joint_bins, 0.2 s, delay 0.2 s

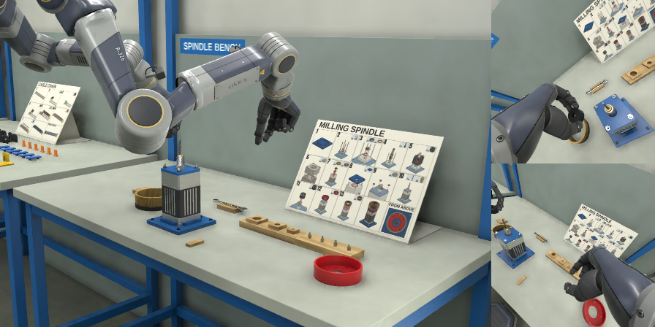R joints 78 41 -57 88 69 -83 -20, 466 -348 1151, -9 33 -94, 97 26 0, 9, tips 15 30 124, 15 65 126, 6 43 74, -10 40 66, -21 39 60. L joints 31 61 -96 96 25 -75 73, 515 64 1109, 0 0 -100, -100 0 0, 24, tips 15 -26 124, 23 -65 125, 6 -66 125, -10 -43 56, -22 -42 51. Torso joints 842. Base. Camera -478 -1222 1382, 70 68 -22, 70 -71 1

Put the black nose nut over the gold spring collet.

128 128 128 129 128 128 129 25 128 128 128 128 128 128 128 128 128 128 128 128 128 128 128 115 128 130 121 127 126 134 26 128 128 128 128 128 128 128 128 128 128 128 128 128 128 128 127 128 128 128
